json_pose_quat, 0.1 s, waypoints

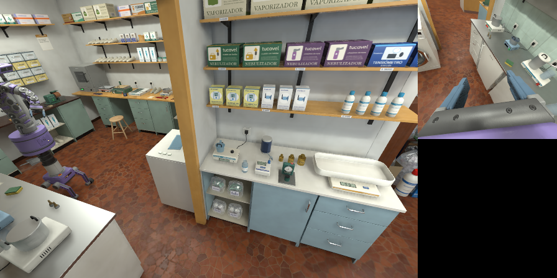R 462 -118 572, 54 -64 -54, -51 -76 40, 84. Base. Camera 2471 -1536 1231, -14 83 -54, 99 12 -7
{"arm": {"position": [0.462, -0.118, 0.572], "rotation": [0.304, 0.863, -0.163, 0.368], "gripper": 0.084}, "base": [0.000, 0.000, 0.000]}

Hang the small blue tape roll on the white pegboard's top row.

{"arm": {"position": [0.462, -0.119, 0.572], "rotation": [0.303, 0.863, -0.163, 0.370]}, "base": [0.048, -0.012, -0.011]}
